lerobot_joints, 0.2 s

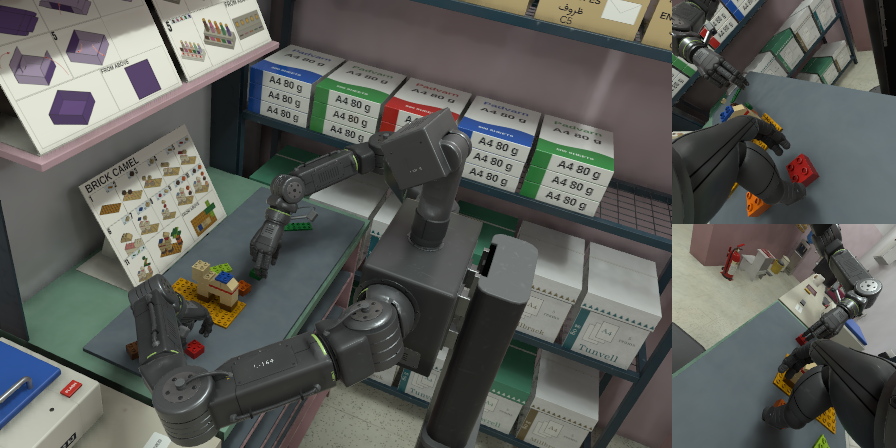R joints 91 57 -102 116 109 -49 -42, 422 -122 104, 0 0 -100, -1 100 0, 44, tips 13 11 104, 19 68 105, 6 68 105, -8 34 55, -18 33 50. L joints 69 48 -79 97 108 -67 -64, 467 131 58, 0 0 -100, 23 97 0, 44, tips 12 -11 105, 20 -68 105, 5 -68 106, -8 -34 55, -18 -33 50. Torso joints 741. Base. Camera -49 920 1024, 24 -80 -56, -92 -38 14
{"right_j1.pos": 90.7, "right_j2.pos": 56.8, "right_j3.pos": -102.0, "right_j4.pos": 116.0, "right_j5.pos": 109.2, "right_j6.pos": -48.9, "right_j7.pos": -41.7, "right_grip.pos": 55, "right_thumb_x.pos": 12.6, "right_thumb_y.pos": 11.1, "right_thumb_z.pos": 104.4, "right_index_x.pos": 19.5, "right_index_y.pos": 67.7, "right_index_z.pos": 105.2, "right_middle_x.pos": 5.6, "right_middle_y.pos": 67.8, "right_middle_z.pos": 105.2, "right_ring_x.pos": -8.3, "right_ring_y.pos": 33.9, "right_ring_z.pos": 55.4, "right_little_x.pos": -18.0, "right_little_y.pos": 32.6, "right_little_z.pos": 49.6, "left_j1.pos": 68.6, "left_j2.pos": 47.9, "left_j3.pos": -79.5, "left_j4.pos": 96.7, "left_j5.pos": 107.9, "left_j6.pos": -66.6, "left_j7.pos": -63.7, "left_grip.pos": 55, "left_thumb_x.pos": 12.4, "left_thumb_y.pos": -10.8, "left_thumb_z.pos": 104.6, "left_index_x.pos": 19.7, "left_index_y.pos": -67.6, "left_index_z.pos": 105.3, "left_middle_x.pos": 5.0, "left_middle_y.pos": -67.6, "left_middle_z.pos": 105.5, "left_ring_x.pos": -8.5, "left_ring_y.pos": -33.5, "left_ring_z.pos": 55.4, "left_little_x.pos": -17.7, "left_little_y.pos": -33.1, "left_little_z.pos": 49.9, "t1.pos": 740.7, "forward.pos": 0.0, "left.pos": 0.0, "turn_left.pos": 0.0}

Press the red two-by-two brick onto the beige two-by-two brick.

{"right_j1.pos": 90.7, "right_j2.pos": 56.8, "right_j3.pos": -102.0, "right_j4.pos": 116.0, "right_j5.pos": 109.2, "right_j6.pos": -48.9, "right_j7.pos": -41.7, "right_grip.pos": 55, "right_thumb_x.pos": 12.6, "right_thumb_y.pos": 11.2, "right_thumb_z.pos": 104.4, "right_index_x.pos": 19.4, "right_index_y.pos": 67.6, "right_index_z.pos": 105.1, "right_middle_x.pos": 5.5, "right_middle_y.pos": 67.7, "right_middle_z.pos": 105.1, "right_ring_x.pos": -8.4, "right_ring_y.pos": 34.0, "right_ring_z.pos": 55.9, "right_little_x.pos": -17.8, "right_little_y.pos": 32.6, "right_little_z.pos": 49.6, "left_j1.pos": 66.9, "left_j2.pos": 47.2, "left_j3.pos": -79.9, "left_j4.pos": 95.1, "left_j5.pos": 107.1, "left_j6.pos": -65.4, "left_j7.pos": -65.3, "left_grip.pos": 45, "left_thumb_x.pos": 12.4, "left_thumb_y.pos": -16.8, "left_thumb_z.pos": 104.6, "left_index_x.pos": 19.7, "left_index_y.pos": -62.1, "left_index_z.pos": 105.3, "left_middle_x.pos": 5.0, "left_middle_y.pos": -63.6, "left_middle_z.pos": 105.5, "left_ring_x.pos": -8.5, "left_ring_y.pos": -33.6, "left_ring_z.pos": 55.8, "left_little_x.pos": -18.2, "left_little_y.pos": -32.8, "left_little_z.pos": 49.9, "t1.pos": 740.6, "forward.pos": 0.0, "left.pos": 0.1, "turn_left.pos": 0.0}
